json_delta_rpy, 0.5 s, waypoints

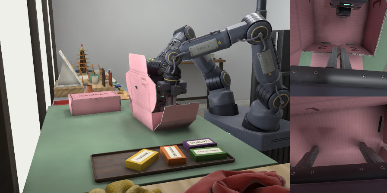R 509 -22 15, 0 0 -100, 1 -100 0, 100. L 510 121 80, 0 -11 -99, -100 -1 0, 7. Base. Camera 985 1124 377, -33 -92 -21, -94 35 -2

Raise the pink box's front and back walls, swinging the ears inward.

{"right": {"position": {"x": -0.3, "y": -4.1, "z": 31.0}, "rotation": {"roll": 0.2, "pitch": -1.4, "yaw": 0.0}, "grip": 0.54}, "left": {"position": {"x": 0.3, "y": -1.5, "z": -7.0}, "rotation": {"roll": 0.0, "pitch": 0.2, "yaw": 0.0}, "grip": 0.08}}
